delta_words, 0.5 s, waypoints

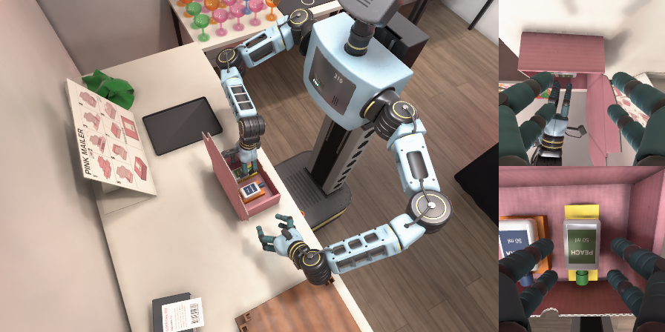R -8 983 553, -13 99 -8, -46 1 89, 52, tips 18 -34 131, 19 35 131, -19 34 131, -19 -34 131. L 86 935 308, -44 61 66, -84 0 -55, 54, tips 19 36 131, 19 -34 130, -19 -35 131, -19 35 131. Base. Camera 1886, 2 87 49, 100 -2 0

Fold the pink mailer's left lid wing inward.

R left 15 up 32 away 50 tipnear 4 cw 46 tipright 15 open 6t500496500i500502500m500502500r500496500 L left 64 down 9 near 35 tipaway 6 ccw 11 tipleft 5 open 4t500501500i500497500m500498500r500502500
